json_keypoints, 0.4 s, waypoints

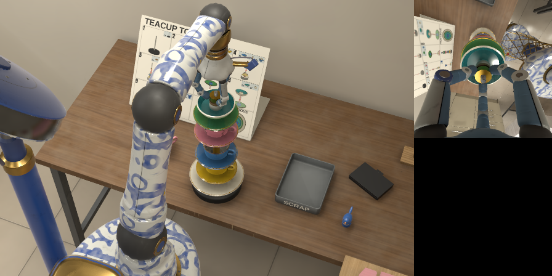R 486 -25 386, -1 0 -100, -96 27 0, 28, tips 0 -21 146, 19 11 146, -20 11 146. Camera -632 -431 1686, 59 23 -78, 34 -94 -2
{"arm": {"points": [486.4, -24.2, 506.3, 509.0, -31.1, 386.2, 462.6, -18.0, 386.4], "thumb": [0.0, -21.4, 145.8], "index": [19.0, 11.5, 146.3], "middle": [-19.7, 11.2, 146.1]}}

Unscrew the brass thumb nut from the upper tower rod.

{"arm": {"points": [486.3, -24.6, 506.2, 503.2, -45.9, 386.1, 468.1, -3.2, 386.4], "thumb": [0.0, -25.6, 145.9], "index": [21.6, 13.5, 146.4], "middle": [-23.4, 12.7, 146.3]}}
